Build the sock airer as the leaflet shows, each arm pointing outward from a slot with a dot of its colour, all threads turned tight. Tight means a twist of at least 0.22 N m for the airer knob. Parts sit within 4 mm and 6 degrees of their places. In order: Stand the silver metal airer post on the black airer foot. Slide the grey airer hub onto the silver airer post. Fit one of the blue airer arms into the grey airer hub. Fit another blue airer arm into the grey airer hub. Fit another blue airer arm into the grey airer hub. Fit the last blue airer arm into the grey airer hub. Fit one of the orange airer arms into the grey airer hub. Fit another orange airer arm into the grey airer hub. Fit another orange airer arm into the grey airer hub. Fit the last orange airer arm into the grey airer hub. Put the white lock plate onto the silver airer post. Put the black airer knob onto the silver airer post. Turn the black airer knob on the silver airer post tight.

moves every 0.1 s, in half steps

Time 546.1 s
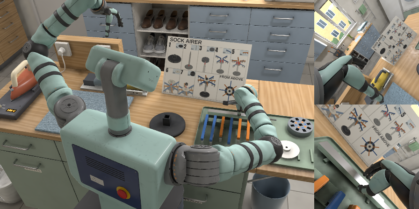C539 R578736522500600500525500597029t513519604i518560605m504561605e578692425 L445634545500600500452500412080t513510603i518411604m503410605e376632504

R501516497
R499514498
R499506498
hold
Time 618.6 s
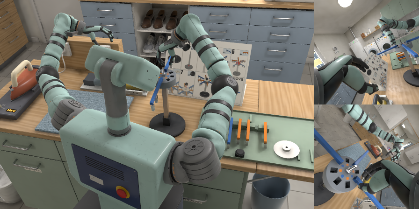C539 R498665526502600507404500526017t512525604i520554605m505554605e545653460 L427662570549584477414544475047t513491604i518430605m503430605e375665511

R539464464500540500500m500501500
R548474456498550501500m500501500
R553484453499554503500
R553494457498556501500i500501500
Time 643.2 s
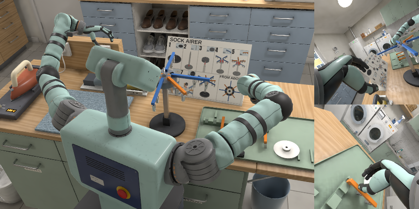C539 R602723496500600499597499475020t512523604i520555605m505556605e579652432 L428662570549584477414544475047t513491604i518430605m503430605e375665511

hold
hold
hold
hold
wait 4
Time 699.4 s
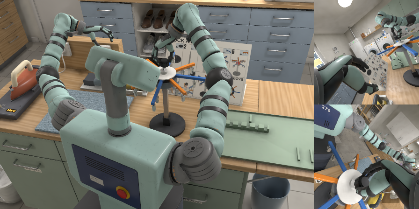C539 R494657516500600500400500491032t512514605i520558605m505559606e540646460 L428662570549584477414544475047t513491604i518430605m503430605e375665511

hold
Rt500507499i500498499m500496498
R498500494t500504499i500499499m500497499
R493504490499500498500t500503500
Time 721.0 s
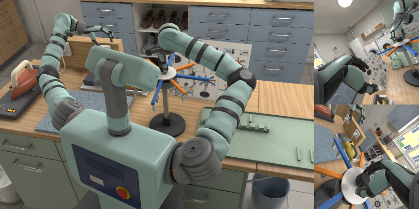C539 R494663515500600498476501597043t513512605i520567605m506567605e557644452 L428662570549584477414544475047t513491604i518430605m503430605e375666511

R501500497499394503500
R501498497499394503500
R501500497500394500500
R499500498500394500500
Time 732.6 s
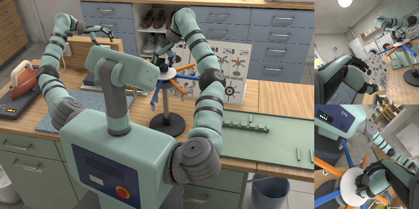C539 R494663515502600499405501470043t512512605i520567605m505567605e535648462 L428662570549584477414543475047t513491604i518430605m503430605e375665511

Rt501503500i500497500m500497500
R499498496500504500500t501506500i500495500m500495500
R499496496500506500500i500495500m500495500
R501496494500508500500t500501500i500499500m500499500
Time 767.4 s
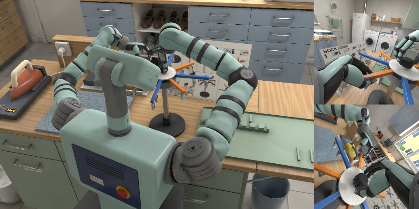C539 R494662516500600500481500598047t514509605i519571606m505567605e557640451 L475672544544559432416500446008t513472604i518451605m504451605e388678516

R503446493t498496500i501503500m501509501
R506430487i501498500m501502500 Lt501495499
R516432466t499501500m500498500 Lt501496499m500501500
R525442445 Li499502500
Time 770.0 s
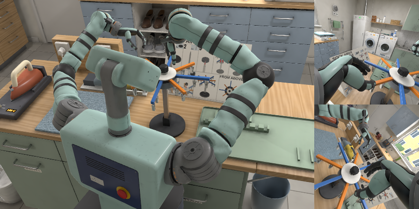C539 R502644500500600500481500598050t513508605i520570606m505571605e564629440 L467657552544559432416500446026t513480604i518441606m503441605e389668518

L455482537
L469488526e515492504
L480492513e518504505
L491496504
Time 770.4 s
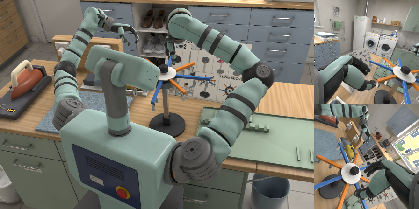C539 R502644501500600500481500598050t513508605i520570606m505571605e564629440 L460655557544559432416500446026t513480604i518441606m503441605e391666518

L499496498
hold
hold
hold
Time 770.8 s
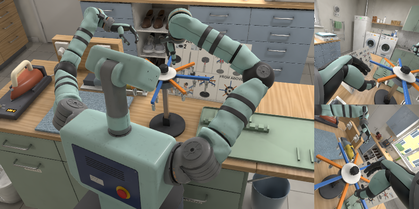C539 R502644500500600500481500598050t513508605i520570606m505571605e564629440 L460655557544559432416500446026t513480604i518441606m503441605e392666518

hold
hold
hold
L501496494
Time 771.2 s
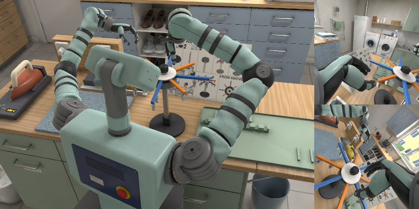C539 R502644500500600500481500598050t513508605i520570606m505571605e564629440 L460655557544559432416500446026t513480604i518441606m503441605e392666518

hold
L502496496
hold
hold
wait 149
done
